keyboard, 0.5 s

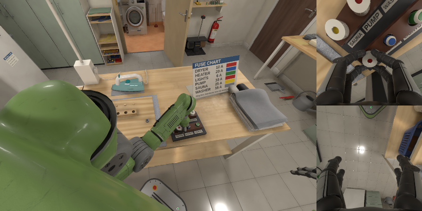R 592 567 24, 0 100 1, -30 -1 96, 126, tips 18 -74 147, 18 74 147, -18 74 147, -18 -74 147. L 128 710 361, 0 100 -1, 84 0 -54, 9, tips 22 10 144, 18 -15 145, -18 -8 144, -18 13 145. Base. Head 37 53. Camera 771, 0 80 61, 100 0 0

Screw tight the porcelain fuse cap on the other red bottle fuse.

L> r1 z42 thumb 0 26 3 index 0 -27 5 middle 0 -29 5 ring 0 30 5
